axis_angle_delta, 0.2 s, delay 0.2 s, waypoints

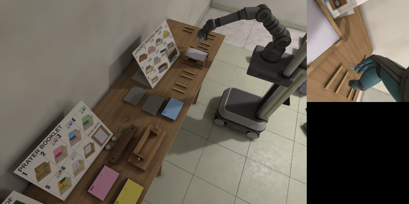R 576 78 112, -29 -41 -87, 94 -30 -18, 29, tips 13 19 105, 17 60 105, 3 60 105. Base. Camera 356 1411 1097, 25 -51 -82, -90 -44 0

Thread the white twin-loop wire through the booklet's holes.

position: 3.5 -5.5 -0.8; rotation: 0.76 0.46 0.46 21.0; gripper: 2.9; thumb: 0.0 0.0 0.0
base: 0.0 0.0 -0.1
